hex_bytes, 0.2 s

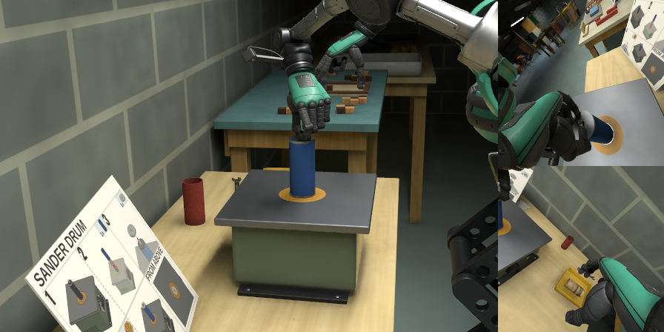R 224 293 1600, 1 100 1, -100 1 7, 76, tips 15 1 125, 24 92 126, 6 92 125, -10 40 66, -22 39 59. L 97 346 1279, 0 100 -1, -24 1 97, 11, tips 17 -28 106, 17 -65 108, 6 -44 74, -10 -40 66, -21 -39 60. Base. Camera 633, -1 30 95, 100 4 0

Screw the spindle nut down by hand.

80080080080080080035C800800800800800800800800800800800800800800800800800800800800800E788037D07FD802826800800800800800800800800800800800800800
